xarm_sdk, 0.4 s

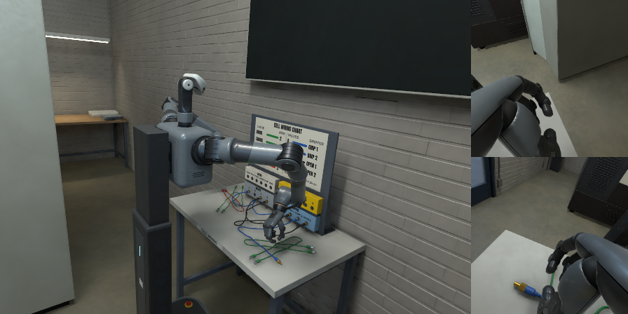R 328 -367 86, 3 -31 -95, -100 5 -5, 8, tips 18 30 108, 25 64 109, 6 44 75, -13 40 67. L 373 416 224, 23 44 -87, 97 -4 24, 8, tips 17 -29 107, 25 -64 108, 6 -43 74, -13 -40 67. Base. Camera -539 -1183 807, 57 77 -27, 81 -58 6
right.set_servo_cartesian([328.4, -367.3, 86.3, -177.3, -18.1, -93.4])
right.set_gripper_position(68)
right.move_thumb(17.7, 29.5, 108.0)
right.move_index(25.5, 63.7, 109.0)
right.move_middle(5.6, 43.8, 74.9)
right.move_ring(-13.1, 40.4, 66.6)
left.set_servo_cartesian([372.6, 416.5, 224.0, 164.5, -26.1, 94.4])
left.set_gripper_position(67)
left.move_thumb(17.1, -29.3, 107.4)
left.move_index(25.5, -63.5, 108.4)
left.move_middle(5.6, -43.3, 74.5)
left.move_ring(-13.1, -39.9, 66.7)
base.move(0.0, 0.0, 0.0)

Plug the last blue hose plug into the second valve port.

right.set_servo_cartesian([323.8, -370.4, 58.6, -177.7, -17.7, -95.2])
right.set_gripper_position(72)
right.move_thumb(17.6, 29.5, 108.0)
right.move_index(25.3, 64.4, 109.1)
right.move_middle(5.6, 44.3, 74.7)
right.move_ring(-13.1, 40.3, 67.2)
left.set_servo_cartesian([372.9, 417.1, 224.1, 164.6, -26.2, 94.4])
left.set_gripper_position(72)
left.move_thumb(17.0, -29.3, 107.4)
left.move_index(25.6, -63.5, 108.4)
left.move_middle(5.6, -43.3, 74.6)
left.move_ring(-13.0, -39.8, 67.3)
base.move(-0.1, 0.0, 0.0)
